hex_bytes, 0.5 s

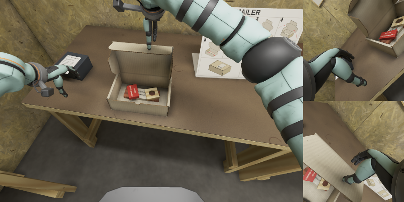R -3 282 437, -2 99 -14, 14 14 98, 48, tips 13 9 105, 18 69 106, 3 70 105. L -289 391 340, 3 99 10, -26 11 -96, 70, tips 13 2 105, 18 -81 105, 3 -80 105. Base. Head 0 45. Camera 1311, 0 82 57, 100 0 0

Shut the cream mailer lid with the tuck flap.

800631A277357F48006747FE8037F380080080080080080080080080080080080020F800800800800800800800800800800800800800800
